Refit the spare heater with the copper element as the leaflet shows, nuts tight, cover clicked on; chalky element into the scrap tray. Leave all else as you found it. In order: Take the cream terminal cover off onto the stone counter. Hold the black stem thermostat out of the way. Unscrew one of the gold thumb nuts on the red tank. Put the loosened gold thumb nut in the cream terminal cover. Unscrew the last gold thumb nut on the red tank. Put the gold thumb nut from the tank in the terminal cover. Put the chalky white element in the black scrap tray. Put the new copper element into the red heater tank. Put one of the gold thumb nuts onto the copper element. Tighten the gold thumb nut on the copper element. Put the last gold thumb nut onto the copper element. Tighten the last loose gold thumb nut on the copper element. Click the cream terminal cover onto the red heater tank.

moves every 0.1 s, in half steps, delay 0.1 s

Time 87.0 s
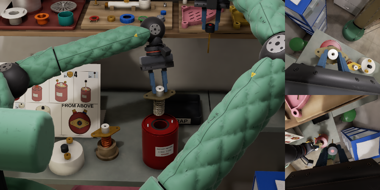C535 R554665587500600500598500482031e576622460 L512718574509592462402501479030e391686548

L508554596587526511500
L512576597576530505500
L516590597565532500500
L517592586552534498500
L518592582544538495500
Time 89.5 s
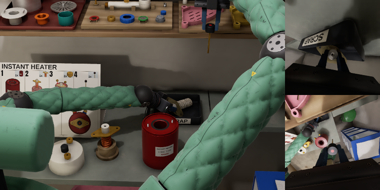C535 R554665587500600500598500482031e576621460 L528784637558565550435500576028e389715547

L497502496
hold
hold
hold
hold
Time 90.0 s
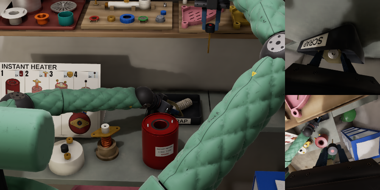C535 R554665587500600500598500482031e576621460 L528785637557565550434500575055e390716547

hold
L497496494
hold
hold
hold
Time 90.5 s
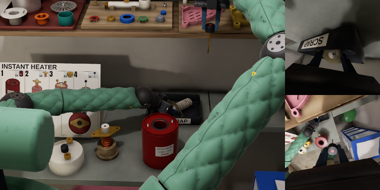C535 R554665586500600500598500482031e576621460 L528785636557566550434500575055e390716547

L493472491e512494500
L483446484e493474505
L468422476496496503500
L452414465491488507500
L430424450481470519500
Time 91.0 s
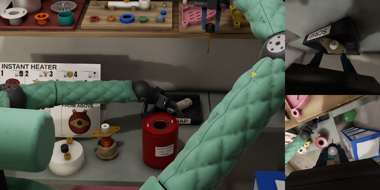C535 R554665587500600500598500482031e576622460 L524774633555567550432500574055e384708549

Re490512526 L412446436468454527500e486432502
L402456428462448528500e488438500
L397458422459444524500e484446498
L397458420458444518500
L399456418460446514500
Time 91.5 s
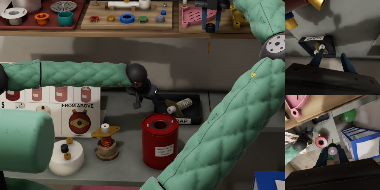C535 R554665586500600500598500482031e576622460 L500760615518589542408501538055e373688550

L398460414461446510500
L404464413463448508500
L406472411464448503500
L408482411467448499500e435502496
L412494412473450496500e430510494
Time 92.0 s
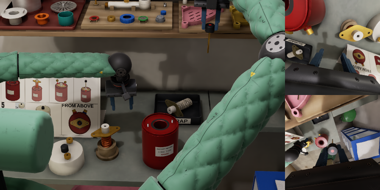C535 R554665586500600500598500482031e576622460 L475751593500599515401501490055e356681549

L426504422477458497495
L452514449484472498500
L474520472492486499500
L490518487496494499500
L495508493
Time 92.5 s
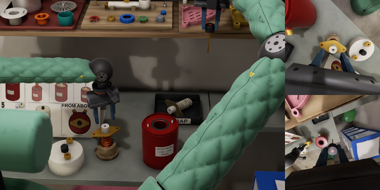C535 R554665586500600500598500482031e576622460 L461754579500600501407501464050e339683547

hold
L495498497
hold
hold
hold
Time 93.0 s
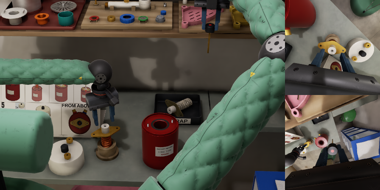C535 R554665586500600500598500482031e576622460 L461755578501600500407501463050e338684547

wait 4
L498498500
hold
hold
hold
L500516498
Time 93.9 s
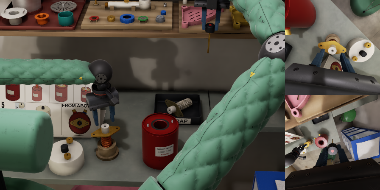C535 R554665587500600500598500482031e576622460 L461755579500600500407501463050e339684547

L500534500500498500500
L500542500
L500536498500500500500
L498522498
L498504498
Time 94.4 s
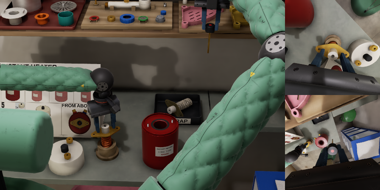C535 R554665587500600500598500482031e576622460 L461765579500600500407500462050e340688547

hold
L498496498500500500460
L498498498500500500460
L498498498500500500460
L498498498500500500490
